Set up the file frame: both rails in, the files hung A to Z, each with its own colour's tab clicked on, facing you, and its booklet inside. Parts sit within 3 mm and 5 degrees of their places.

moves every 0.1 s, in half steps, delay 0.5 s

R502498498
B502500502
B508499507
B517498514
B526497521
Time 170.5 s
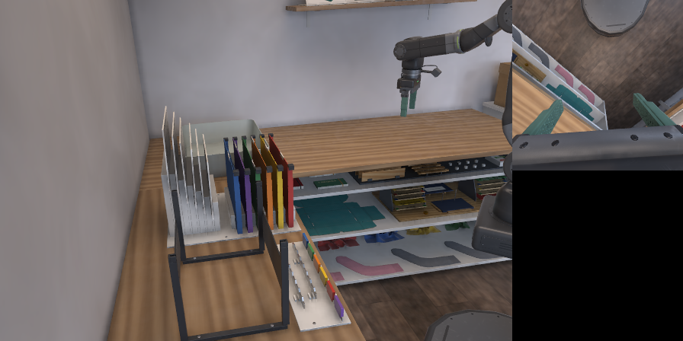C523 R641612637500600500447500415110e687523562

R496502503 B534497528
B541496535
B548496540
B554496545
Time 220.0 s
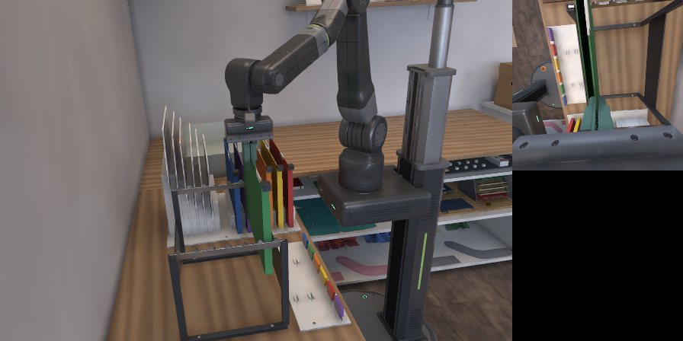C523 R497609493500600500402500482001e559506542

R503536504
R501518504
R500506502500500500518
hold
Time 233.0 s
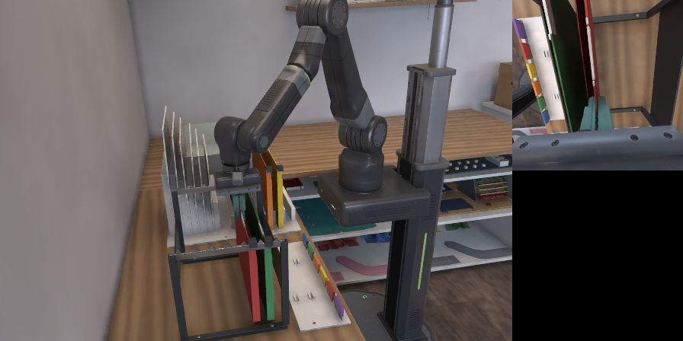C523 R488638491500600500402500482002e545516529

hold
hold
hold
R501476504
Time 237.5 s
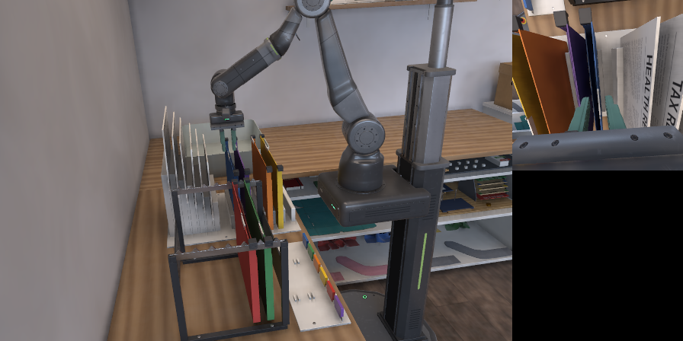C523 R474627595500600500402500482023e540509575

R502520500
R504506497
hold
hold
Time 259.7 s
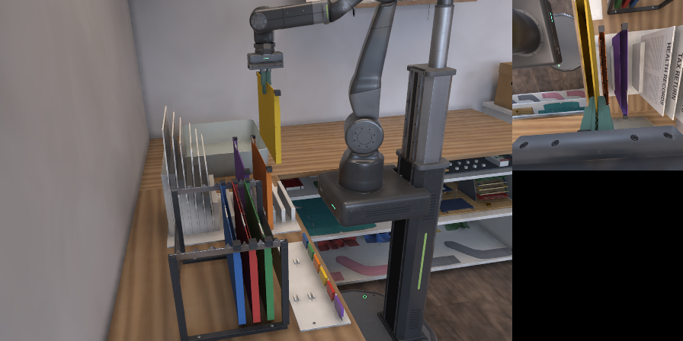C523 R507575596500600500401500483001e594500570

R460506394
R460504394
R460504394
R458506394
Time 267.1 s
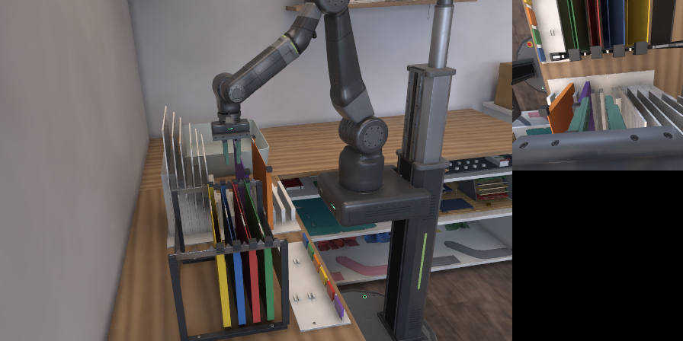C523 R482622556500600499401500483023e553504562

R506502529
hold
hold
R500498500
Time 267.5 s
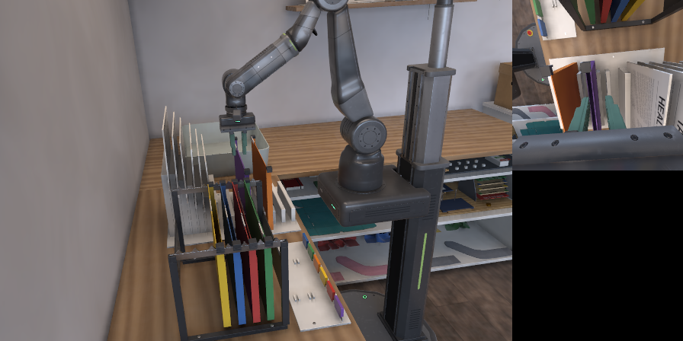C523 R485623575500600499401500483023e554504567

R501498504
R497502517
R495508536
R490514561
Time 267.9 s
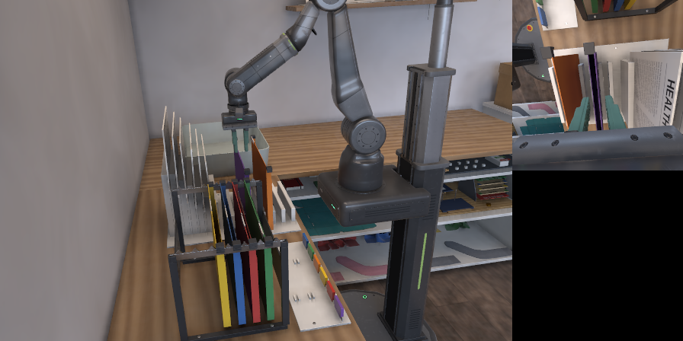C523 R486624581500600499401500483023e554503569

R487518580
R487528580
R491540565502498502500
R495552538
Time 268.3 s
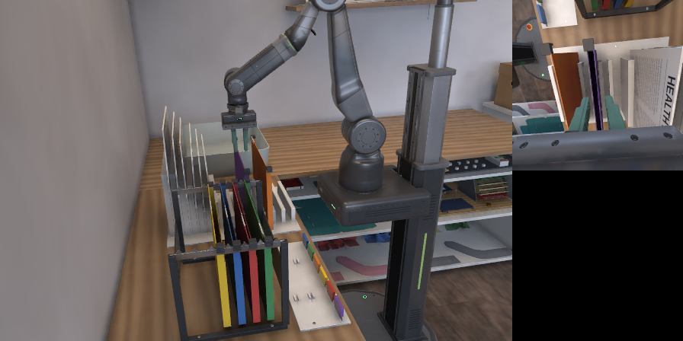C523 R485624583500600500401500483023e553504570

R500558512
R502552500
R502538498
R502518500
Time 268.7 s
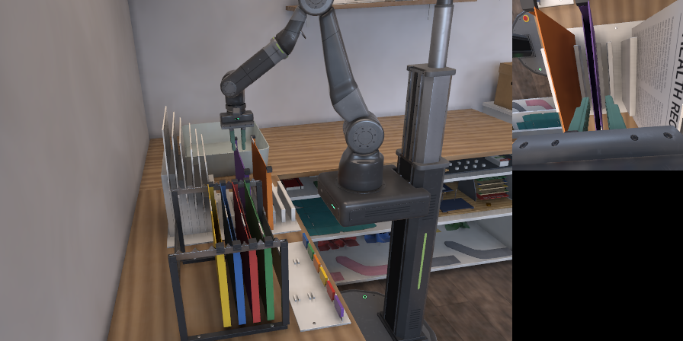C523 R482630600500600499401500483023e544507576

R502504500
hold
hold
hold
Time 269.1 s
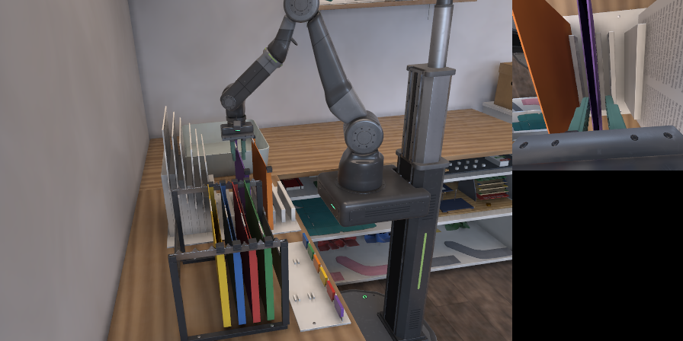C523 R482640602500600500402500482023e537510578

R502500498
R501500496
hold
R502498498
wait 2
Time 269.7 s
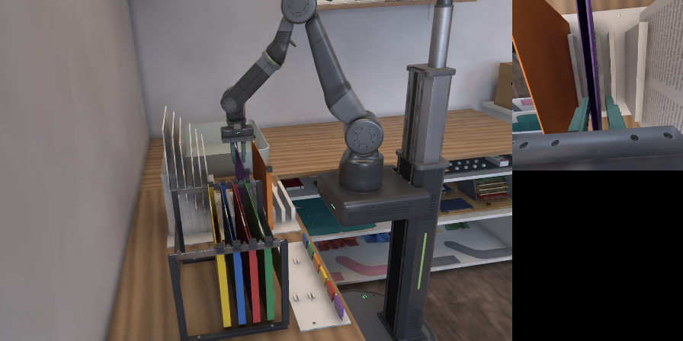C523 R482642602500600500402500482023e535511578

R502498500500500500476
hold
hold
hold
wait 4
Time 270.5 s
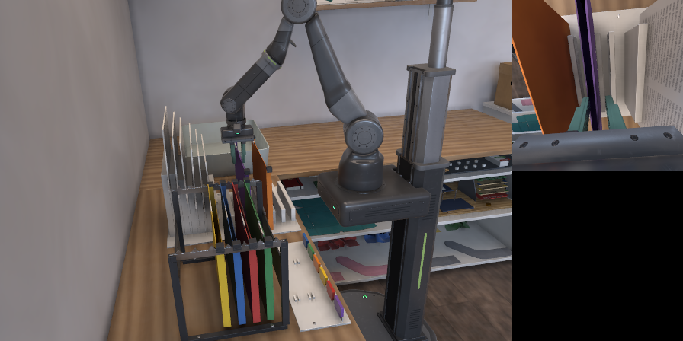C523 R482642601500600500402500482023e535511578

R502486500
R502464500
R502434500
R502406500
R504390499
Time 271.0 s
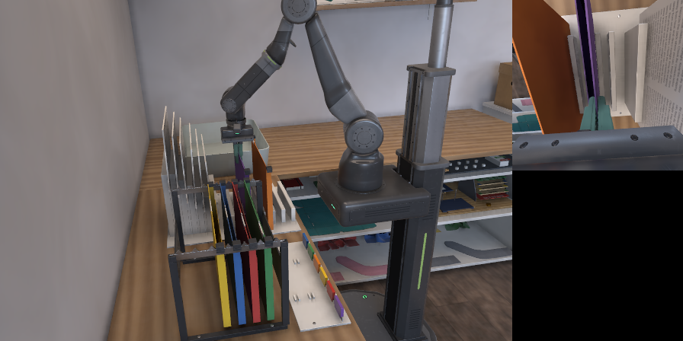C523 R482642601500600500402500482001e535511578

R502384500
R502384500
R502384500
R502386498
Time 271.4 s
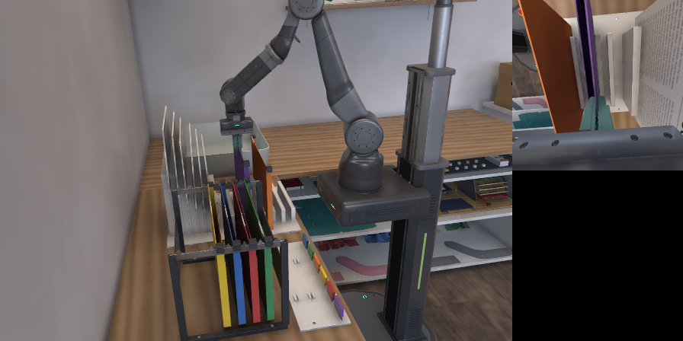C523 R481632601500600500402500482001e540509577

R500386498
R500386492
R500388480
R497406454
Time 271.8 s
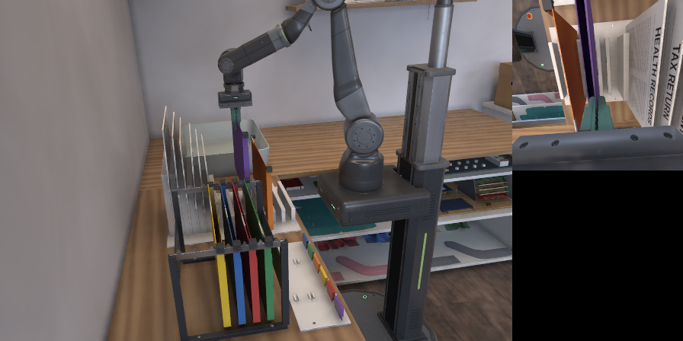C523 R482608602500600500402500482001e556503575

R493434424
R492464400
R492488387
R491500384
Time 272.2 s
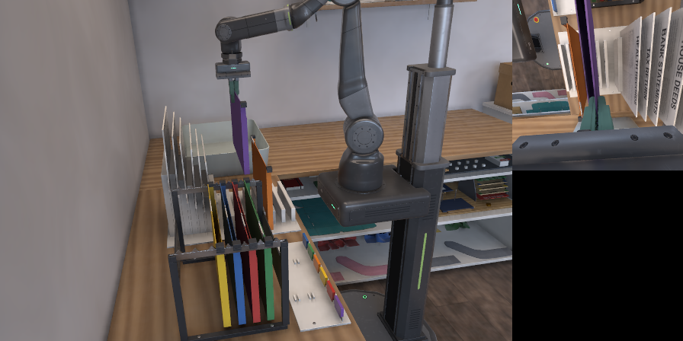C523 R482583600500600500402500482001e566501574

R489504384
R489504386
R489504386
R491504384
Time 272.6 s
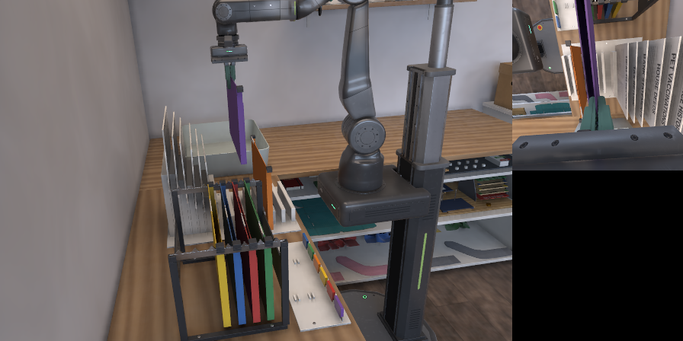C523 R480571583500600501402500482001e571500571

R491504384
R489504386
R489504386
R488506386
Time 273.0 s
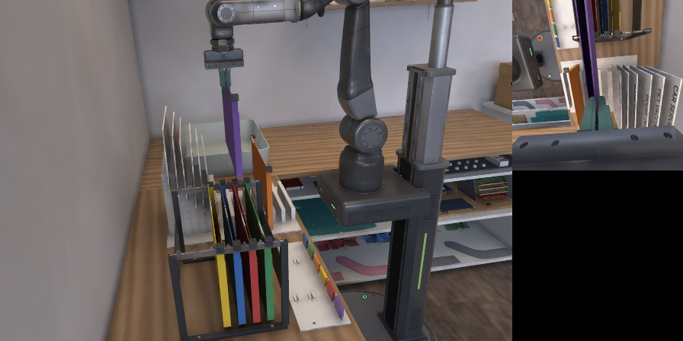C523 R478572559500600501402500482001e570500568

R483504385
R476504389
R468504392
R460504394
